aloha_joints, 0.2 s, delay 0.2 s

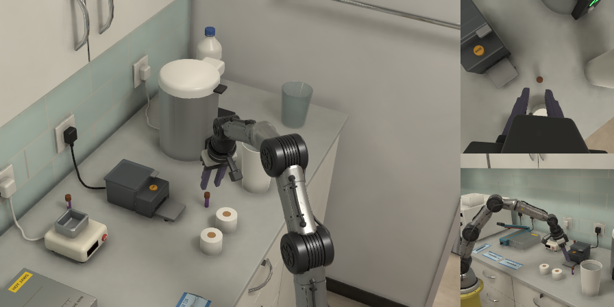R joints 43 25 11 82 1 43 -2, 412 -376 105, 25 -22 -94, -66 -75 0, 27. Camera -159 891 1222, 31 -75 -59, -91 -42 6
[0.744, 0.434, 0.190, 1.433, 0.015, 0.748, -0.037, 0.34]

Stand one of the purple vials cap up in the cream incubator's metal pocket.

[0.748, 0.479, 0.206, 1.410, 0.003, 0.694, -0.006, 0.34]
